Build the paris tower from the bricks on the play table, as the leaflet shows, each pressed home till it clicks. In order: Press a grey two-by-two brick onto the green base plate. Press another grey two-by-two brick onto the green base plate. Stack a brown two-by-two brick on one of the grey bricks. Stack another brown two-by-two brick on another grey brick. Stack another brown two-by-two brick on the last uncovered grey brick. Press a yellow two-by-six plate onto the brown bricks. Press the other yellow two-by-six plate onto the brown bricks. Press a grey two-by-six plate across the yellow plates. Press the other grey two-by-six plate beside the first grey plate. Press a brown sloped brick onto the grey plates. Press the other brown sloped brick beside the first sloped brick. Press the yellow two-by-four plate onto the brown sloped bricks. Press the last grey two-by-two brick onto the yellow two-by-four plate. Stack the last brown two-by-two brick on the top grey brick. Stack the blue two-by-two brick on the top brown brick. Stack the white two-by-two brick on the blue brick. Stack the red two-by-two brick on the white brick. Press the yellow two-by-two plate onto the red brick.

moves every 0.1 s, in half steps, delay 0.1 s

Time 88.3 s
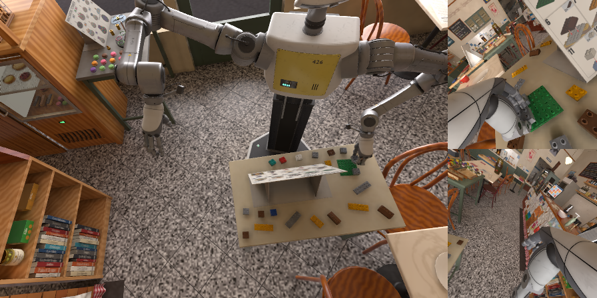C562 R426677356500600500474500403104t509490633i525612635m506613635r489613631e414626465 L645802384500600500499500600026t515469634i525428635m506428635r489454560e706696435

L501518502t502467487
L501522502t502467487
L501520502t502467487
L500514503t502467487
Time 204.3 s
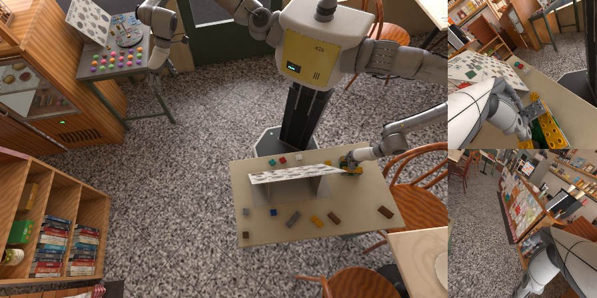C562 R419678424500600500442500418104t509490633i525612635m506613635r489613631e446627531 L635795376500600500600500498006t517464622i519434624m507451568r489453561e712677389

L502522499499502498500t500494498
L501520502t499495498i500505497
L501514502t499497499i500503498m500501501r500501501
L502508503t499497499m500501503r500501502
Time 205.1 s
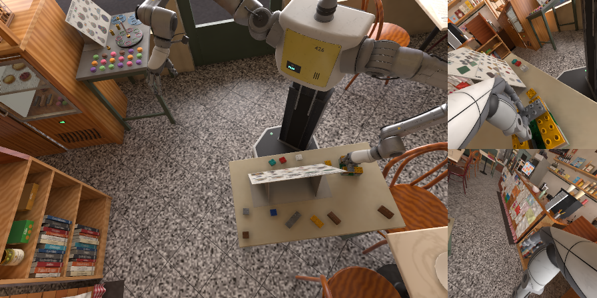C562 R419678424500600500442500418104t509490633i525612635m506613635r489613631e446627531 L635800376501600500600499498005t517465622i518434624m507452572r489455564e711682389

L500500500t499497499r500500501
L503500498t499497499
L507500500t499497499
L507500502t499497499
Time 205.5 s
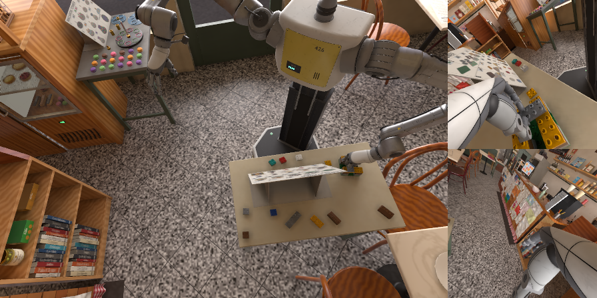C562 R419678424500600500442500418104t509490633i525612635m506613635r489613631e446627531 L635800375500600500600500498005t517465622i518434623m507453573r489455565e711682389

L502500506t499497499
L499500506t499497499
Lt499497499
L500500500t499497499
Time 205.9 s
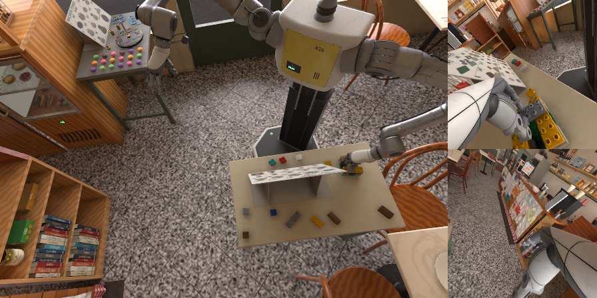C562 R419678424500600500442500418104t509490633i525612635m506613635r489613631e446627531 L635800376501600500600499498006t517465622i518434623m507453573r489455565e711682389

L500506500t499497499
L500512500t499497499
L501514502t499496499i500502500
L503518500t499496499
L503522500500500500500t500495500i500503500m500500499
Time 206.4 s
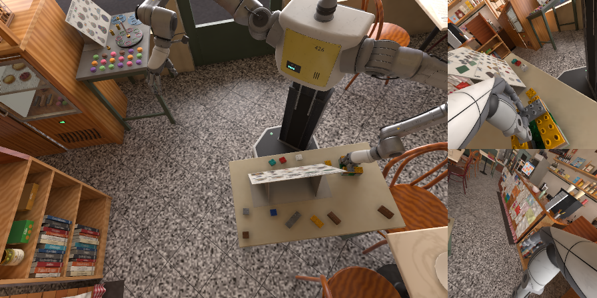C562 R419678424500600500442500418104t509490633i525612635m506613635r489613631e446627531 L635801376500600500600500498006t517466621i519434622m507453573r489455565e711683389

L503522500i500504500r500500499
Lt501493500m500500498r500500498
Li501504500m500500498r500499497
Lm500499497
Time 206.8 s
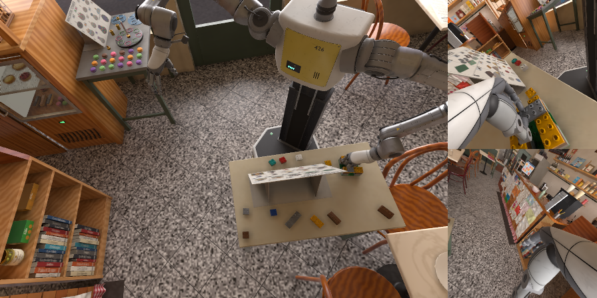C562 R419678425500600500442500418104t509490633i525612635m506613635r489613631e446627531 L635802376500600500600500498007t517467621i519435622m507453572r489455564e711683389

hold
Lt500495500i500503500
L504506502t500498500i500501500m500501501
L504494502t500501500i500499500r500500501
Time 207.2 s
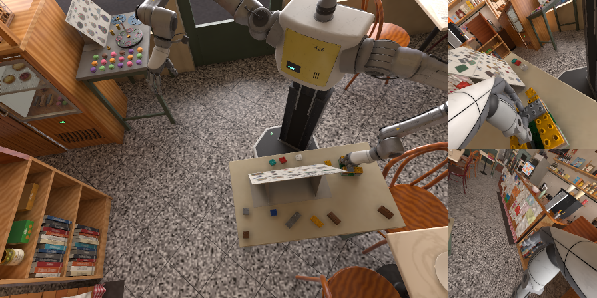C562 R419678424500600500442500418104t509490633i525612635m506613635r489613631e446627531 L635801376500600500600500498007t517466621i519435622m507452570r489454562e711683389

L503492500
Lt500502500i500499500
Lt500502500i500497500m500500502r500501502
Li499496501m500500506r500502505
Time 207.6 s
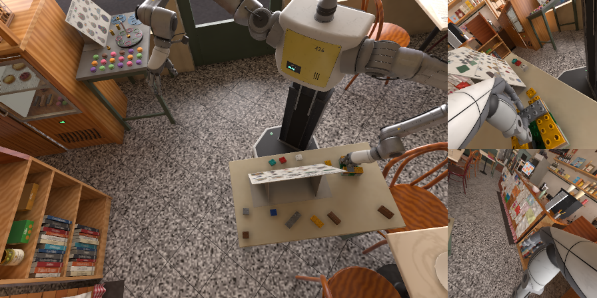C562 R419678424500600500442500418104t509490633i525612635m506613635r489613631e446627531 L635801376500600500600500498009t517468621i519433622m507453571r489454563e711682389

L501496502t500502501i499496502m500500507r500501505
L501492502m500500506r500501505
L501490502i500498501m500500504r500501504
L501490502t500501500i500499500
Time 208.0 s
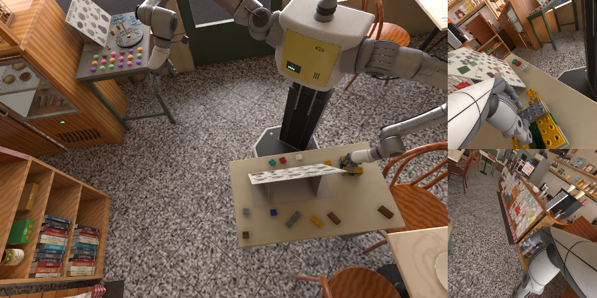C562 R419678424500600500442500418104t509490633i525612635m506613635r489613631e446627531 L635799376500600500600500498012t516469622i518429624m507453579r489456570e711681389

Lt500501500
hold
hold
hold
L501482502t500499500i500502500
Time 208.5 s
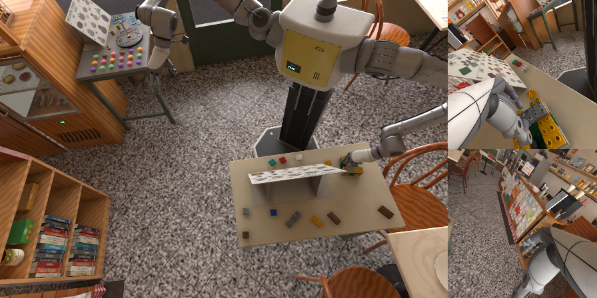C562 R419678424500600500442500418104t509490633i525612635m506613635r489613631e446627531 L635799376500600500600500498014t516470622i518428624m507453580r489457571e711681389

L500462497
L498456474498504501500t500496499i500505498m500500498r500499498
L493460450498508501500t500498500i500501500m500500501r500500501
L489476436501510502500t500498499i500503499m499500500r500499500
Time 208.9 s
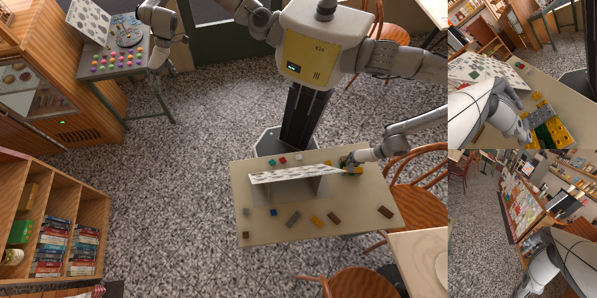C562 R419678425500600500442500418104t509490633i525612635m506613635r489613631e446627531 L634790370500600499600500495009t517468622i518432623m507453579r489456570e710672382

L488490431503512500500t500500501i500499501m500500502r500500501
L490496427500514500500m500500501
L493498430500512500500
L492498436500510500500
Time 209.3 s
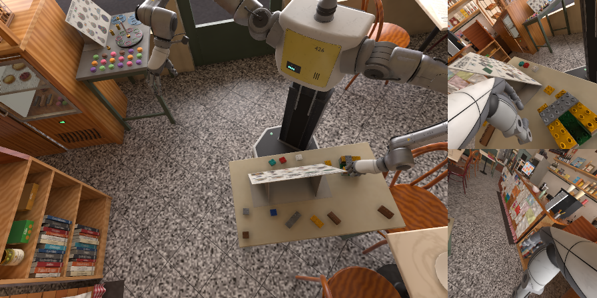C562 R419678424500600500442500418104t509490633i525612635m506613635r489613631e446627531 L632789355500600500599500486010t517468622i518431624m507453580r489456571e700665362

Re500500500 L489498436500512500500e453486435
L482500426500514500500e449500436
Re499502498 L469502413500518500500e442508433
L450502410500520500500
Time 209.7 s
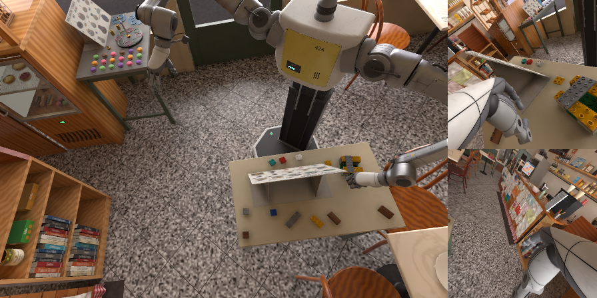C562 R419678424500600500442500418104t509490633i525612635m506613635r489613631e446626531 L627789338500600499597500475010t517468622i518431624m507453580r489456571e689664348

L433502421500520500500
L415498434500520500500
L404498449500520500500
L400498460500518500500
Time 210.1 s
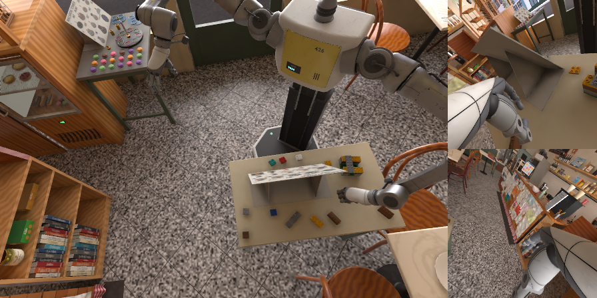C562 R419678424500600500442500418104t509490633i525612635m506613635r489613631e447626531 L610790323500600500592500461010t517468623i518431624m507453580r489456571e674669334

L398500467500518500500
L397500470500520500500
L397498470499520498500
L396498468499518498500
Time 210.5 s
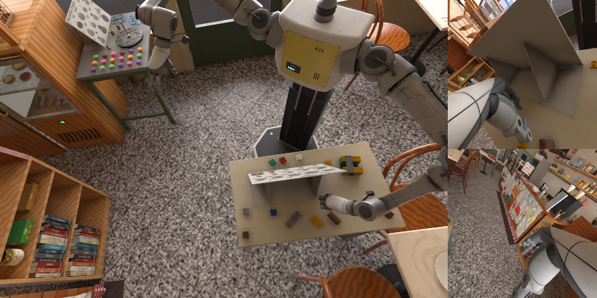C562 R419678424500600500442500418104t509490633i525612635m506613635r489613631e447626531 L588790316500600500585500448010t517468622i518431624m507453580r489456571e655673324

L396500468500518500500
L397504470498520501500
L398510471498520501500e387528480
L414522475500518500500
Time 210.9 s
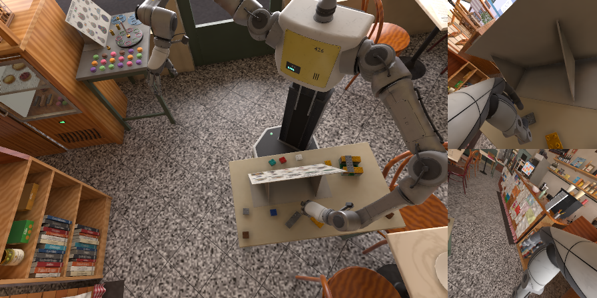C562 R419678424500600500442500418104t509490633i525612635m506613635r489613631e447626531 L565792309500600500577500436010t517468623i518431624m507453580r489456571e632678318

L433536481500514500500
L459542488498510501500
L481542494
L497534500
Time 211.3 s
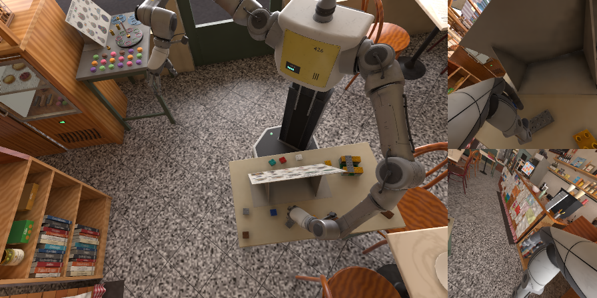C562 R419678424500600500442500418104t509490633i525612635m506613635r489613631e447626531 L554800306500600501571500430010t517468622i518431624m507453580r489456571e618688319

L501520502
L503508500
L501502502
L501500502
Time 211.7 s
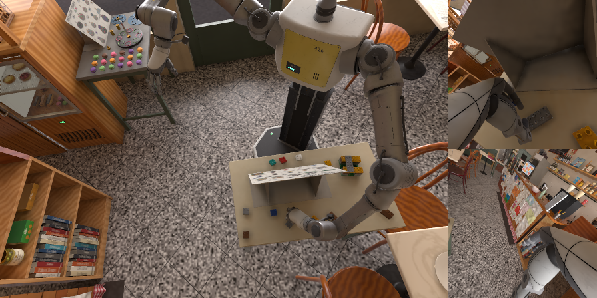C562 R419678424500600500442500418104t509490633i525612635m506613635r489613631e447626531 L554803306500600500572500430010t517468622i518431624m507453580r489456571e617691320

hold
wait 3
L503496500
hold
hold
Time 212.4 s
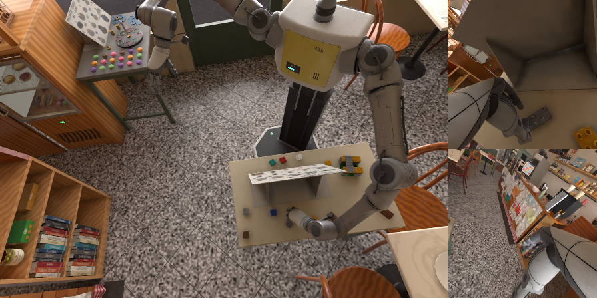C562 R419678424500600500442500418104t509490633i525612635m506613635r489613631e447626531 L554803306500600500572500430010t517468622i518431624m507453580r489456571e617691320

L504510502
L507522502
L506528501
L504528502
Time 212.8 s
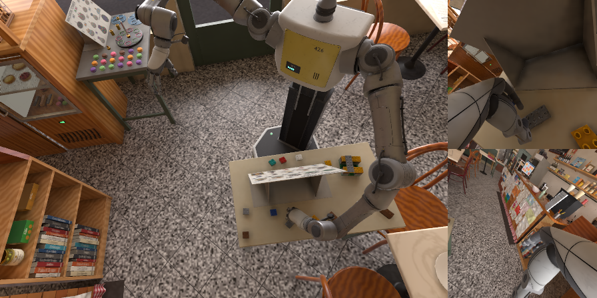C562 R419678424500600500442500418104t509490633i525612635m506613635r489613631e447626531 L555807306500600500572500430010t517468622i518431624m507453580r489456571e617695322

L502526503
L501522502
L503516500
L501510502t500498500i500502500
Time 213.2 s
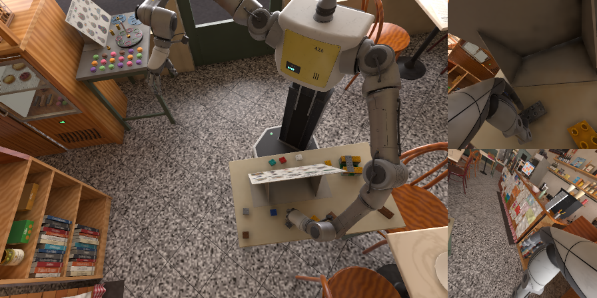C562 R419678424500600500442500418104t509490633i525612635m506613635r489613631e447626531 L555812306500600500572500430010t517468622i518431624m507453580r489456571e615700324

L503506500t501494500i500505500
hold
Lt501494500i501505500
Lt500498499i500502499
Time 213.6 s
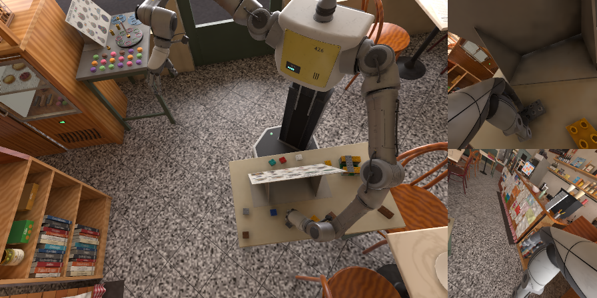C562 R419678424500600500442500418104t509490633i525612635m506613635r489613631e447626531 L555814306500600500572500430005t517464623i518433624m507453580r489456571e614701324

L501500502t501495498i501505498m500500498r500500499
Lt501494497i501506497m500500496r500500497
Lt501496498i501504498
Lt501495498m500500496r500500497
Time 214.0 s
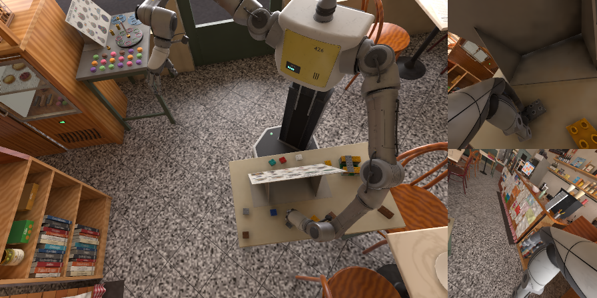C562 R419678424500600500442500418104t509490633i525612635m506613635r489613631e447626531 L555814306500600500572500430005t517464623i518434624m507453578r489456569e614701324

L504496502m500500497r500500497
L504488502m500500497r500500497
L501480502m500500497r500500497
L501472502r500499498
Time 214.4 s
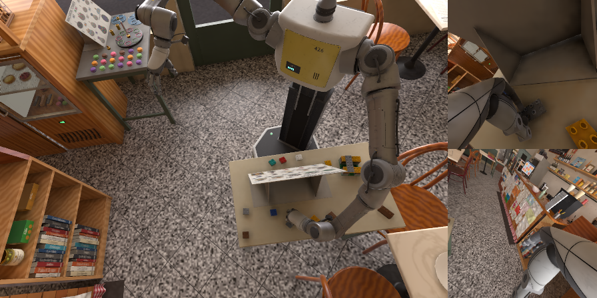C562 R419678424500600500442500418104t509490633i525612635m506613635r489613631e447626531 L555812306500600500572500430005t517464622i519434624m507453574r489456566e615698323

L504464502m500499498r500499498
L512456503500498500500
L527456510500494500500
L550460517500490500500
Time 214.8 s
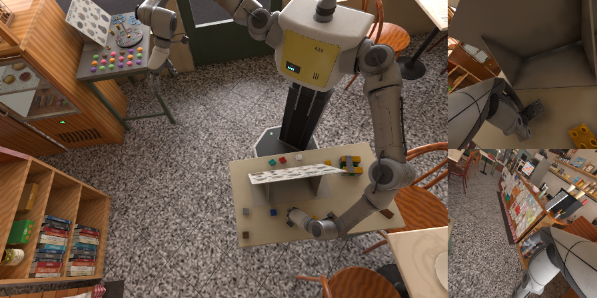C562 R419678424500600500442500418104t509490633i525612635m506613635r489613631e447626531 L556804306500600499573500431005t517464622i519434624m507452571r489455563e622689320

L575470523502486499500t501494498i501506497m500500499r500499499
L593478527503484500500t501493498m500500498r500499498
L601486531501484502500i501507497
L602490533501484502500t501492498i501508497m500499498r500499498
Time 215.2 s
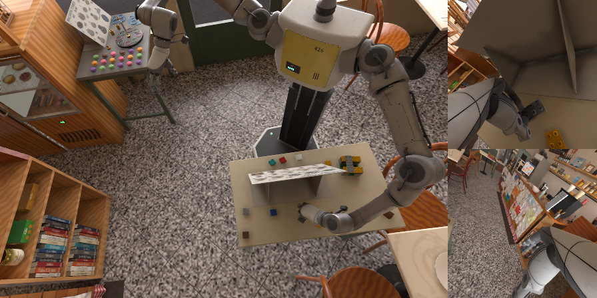C562 R419678424500600500442500418104t509490633i525612635m506613635r489613631e447626531 L573799311500600499580499439005t517464622i519434624m507452570r489454562e641681321

L602490533501482502500t501491497
L600490533500482500500t501491497
L600490533500482500500t501491497m500500499
L600490533503484500500e580472540
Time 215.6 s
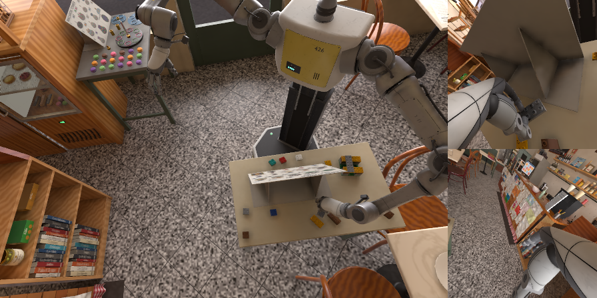C562 R419678424500600500442500418104t509490633i525612635m506613635r489613631e447626531 L595797318500600499587499450005t517464623i518433624m507451568r489453560e662676328

L602488536503484500500e573474540
L599488538500482500500
L592488549500482500500
L586488561500482500500
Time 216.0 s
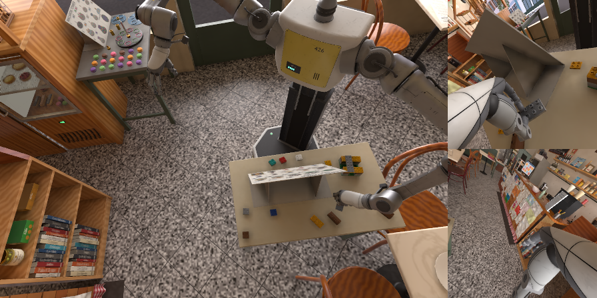C562 R419678424500600500442500418104t509490633i525612635m506613635r489613631e447626531 L616794326500600500593500462005t517464623i518433624m507451568r489453560e679670339

L575486573500484500500
L563484583500484500500
L548484584500484500500
L535488579500486500500
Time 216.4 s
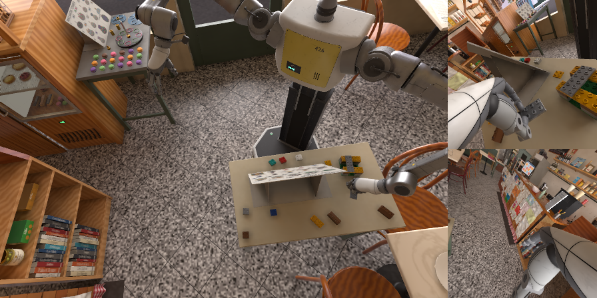C562 R419678424500600500442500418104t509490633i525612635m506613635r489613631e447626531 L632791342500600500597500474005t517464623i518433624m507451568r489453560e693664352

L527490572498488501500
L523490570500488500500
L522490569500488500500
L522490569500488500500
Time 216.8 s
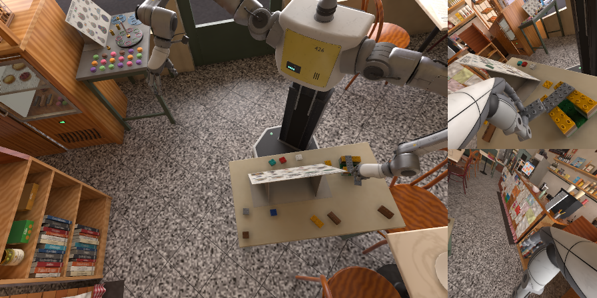C562 R419678424500600500442500418104t509490633i525612635m506613635r489613631e446626531 L637789357500600500599500484005t517464623i518433624m507451568r489453560e702663365

L525494569500488500500
L525500569500488500500
L520512560500490500500
L514524539
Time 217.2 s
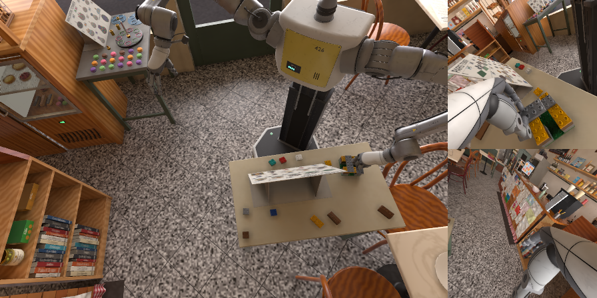C562 R419678424500600500442500418104t509490633i525612635m506613635r489613631e446627531 L642788372500600501600500492005t517464623i518433624m507451568r489453560e711665383

L506528518
L502522506
L501512502
hold
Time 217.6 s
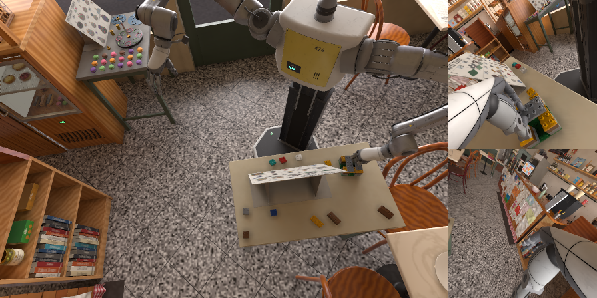C562 R419678424500600500442500418104t509490633i525612635m506613635r489613631e446627531 L643794375500600500600500494005t517464623i518433624m507451568r489453560e712670385

hold
hold
hold
hold
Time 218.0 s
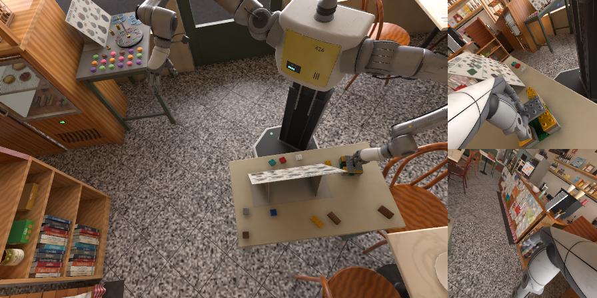C562 R419678424500600500442500418104t509490633i525612635m506613635r489613631e446627531 L643794375500600500600500494005t517464623i518433624m507451568r489453560e712670385

L500500500498498501500
hold
hold
hold
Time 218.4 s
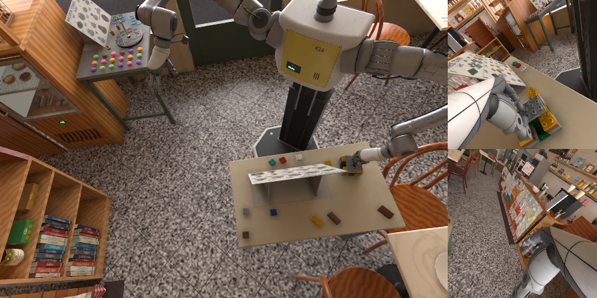C562 R419678424500600500442500418104t509490633i525612635m506613635r489613631e446627531 L643794375500600500600500494005t517464623i518433624m507451568r489453560e712670386

hold
L502510503t501492497
L504522502502498499500t500493497
L504522502502496499500t500493498
L504518502t500494498i501507497
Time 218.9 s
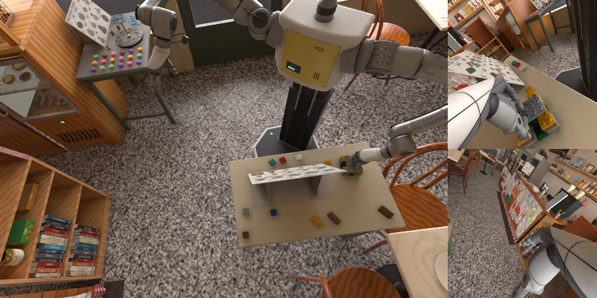C562 R419678424500600500442500418104t509490633i525612635m506613635r489613631e446627531 L643797375500600500600500495005t517464623i518433624m507451568r489453560e712673386

L501514502t500494498
L500510500t500494498
L498506501t500494498
Lt500494498
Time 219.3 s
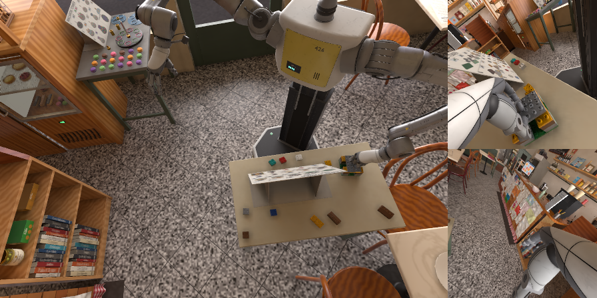C562 R419678424500600500442500418104t509490633i525612635m506613635r489613631e446627531 L644800375500600501600500496006t517464623i518434624m507451568r489453560e711676386

L501502502
L504500502
L502500503
L501500504
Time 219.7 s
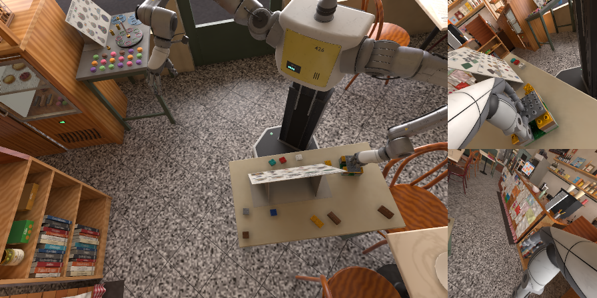C562 R419678424500600500442500418104t509490633i525612635m506613635r489613631e446627531 L644800375500600501600500496006t517464623i518434624m507451568r489453560e711676387

L498500504
L497500500
L499500496
L502500496
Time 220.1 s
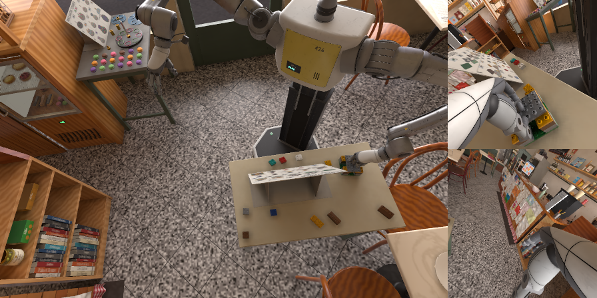C562 R419678424500600500442500418104t509490633i525612635m506613635r489613631e446627531 L643800375500600501600500496006t517464623i518434624m507451568r489453560e711676386

L503500500
L502502503
L502508503
L502512503
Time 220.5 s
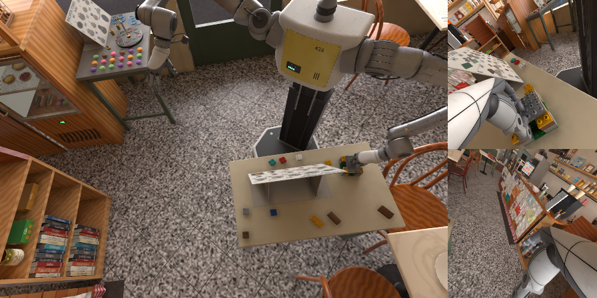C562 R419678424500600500442500418104t509490633i525612635m506613635r489613631e446627531 L643800375500600501600500496006t517464623i518434624m507451568r489453560e711676386

L502516503
L504520505
L504522505
L504522505
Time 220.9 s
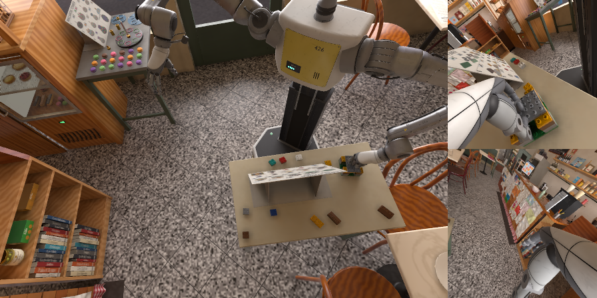C562 R419678424500600500442500418104t509490633i525612635m506613635r489613631e446627531 L643801375500600500600500496006t517465622i519434622m507451568r489453560e711678386

hold
hold
hold
L505506504t500496500i500503500
L504496505t500500501i500501500
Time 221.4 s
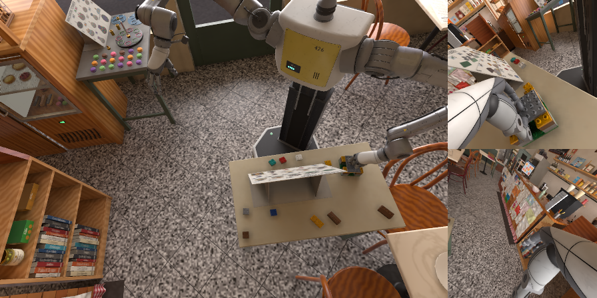C562 R419678424500600500442500418104t509490633i525612635m506613635r489613631e446627531 L643801375500600501600500497006t517465622i518434622m507451568r489453560e711677386

L502494503t500501499i500500499
Lt500502499i500499499
Lt500502499i500498500
Lt500502500i500498500
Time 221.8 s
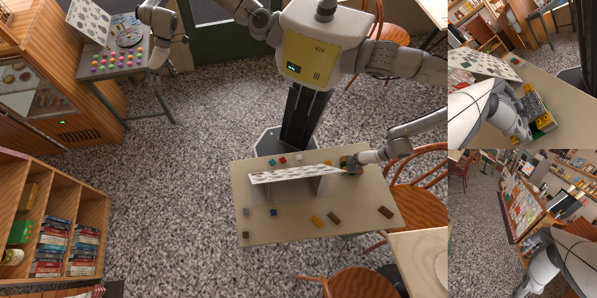C562 R419678424500600500442500418104t509490633i525612635m506613635r489613631e446627531 L643801375500600501600500496008t517467621i519433622m507451568r489453560e711677386

Lt499503501i499497501m500501505r500502504
Li499497501m500502508r500503507
L501496502i499497501m500501509r500502508
L501492502m500500506r500501506
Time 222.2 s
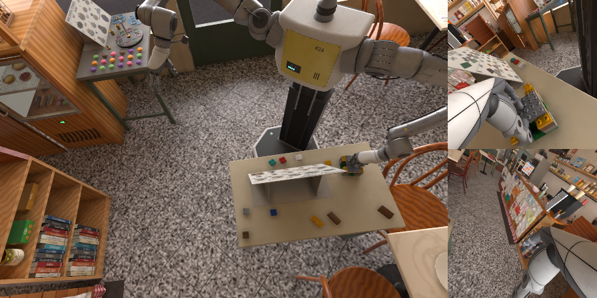C562 R419678424500600500442500418104t509490633i525612635m506613635r489613631e446627531 L643800375500600501600500496012t516470622i518430623m507453575r489456567e711677387

L501490502m500500504r500500504
L501492502m500500503
L501494502
Lr500500501
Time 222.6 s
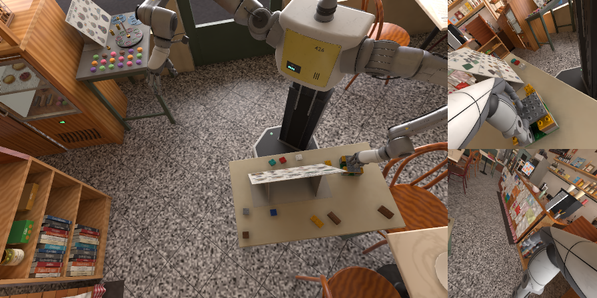C562 R419678424500600500442500418104t509490633i525612635m506613635r489613631e446627531 L643799375500600501600500496013t516470622i518429623m507453580r489456571e711675387

hold
hold
L501482502t499504500i499496500
L498462497497502500500t499507500i499493500
L486456478497508500500t499510500i499490500
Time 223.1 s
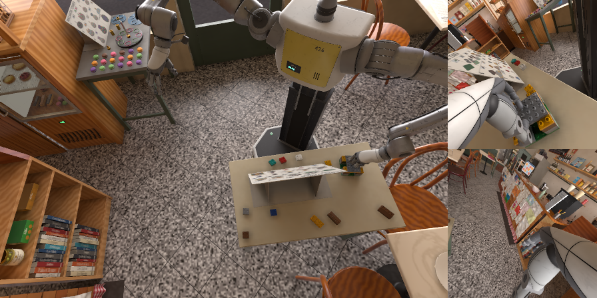C562 R419678424500600500442500418104t509490633i525612635m506613635r489613631e446627531 L643796375500600500600500496015t516471622i518427623m507453580r489456571e712671387

L475464456500514500500t498511503i499489503
L470480447501516502500t498511505i499489506
L473492450501518502500t497514509i500491509
L475498454500518500500t497511509i500491509
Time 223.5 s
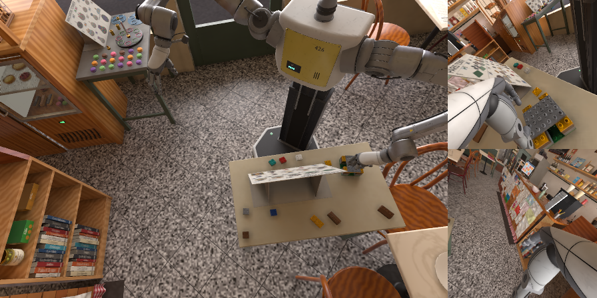C562 R419678424500600500442500418104t509490633i525612635m506613635r489613631e446627531 L638790366500600500599500486036t514484626i516413628m507453580r489456571e705666370

L478498454500518500500t498509506
L476500455500518500500t499505502
Re499500498 L474500452500518500500t500501500e451498432
L473502450500518500500t500499500i500499500e454504442
